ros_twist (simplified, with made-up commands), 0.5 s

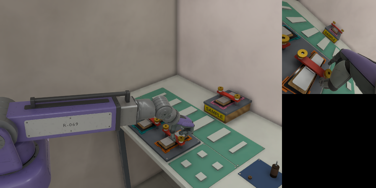R 672 31 66, 0 0 -100, 97 24 0, 27, tips 19 15 122, 15 78 123, 6 36 87, -9 31 78, -18 32 70. Base. Camera 274 -715 766, 26 83 -50, 94 -34 -7

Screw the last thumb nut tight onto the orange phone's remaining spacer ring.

twist: {linear: {x: -0.005, y: -0.011, z: 0.000}, angular: {x: 0.00, y: 0.00, z: 0.00}}
gripper: {position: 0.025}
thumb: {thumb_x: -0.007, thumb_y: 0.003, thumb_z: 0.000}
index: {index_x: 0.000, index_y: 0.000, index_z: 0.000}
middle: {middle_x: 0.000, middle_y: 0.000, middle_z: 0.000}
ring: {ring_x: 0.000, ring_y: 0.000, ring_z: 0.000}
little: {little_x: 0.000, little_y: 0.000, little_z: 0.000}
cmd_vel: {linear: {x: 0.000, y: 0.000}, angular: {z: 0.000}}
